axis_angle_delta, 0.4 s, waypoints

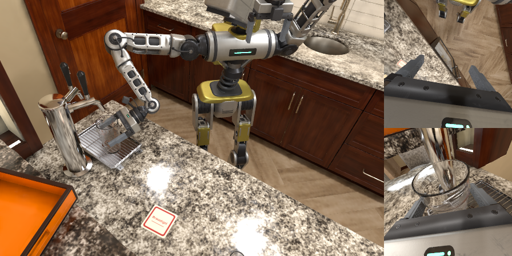R 317 -581 107, 36 -88 -31, -93 -37 0, 100. L 289 -2 466, 0 0 -100, 0 100 0, 110. Camera 1110 -411 881, -70 15 -69, 17 98 4

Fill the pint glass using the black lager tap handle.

right position: -0.4 1.1 7.2
left position: 0.0 0.0 0.0
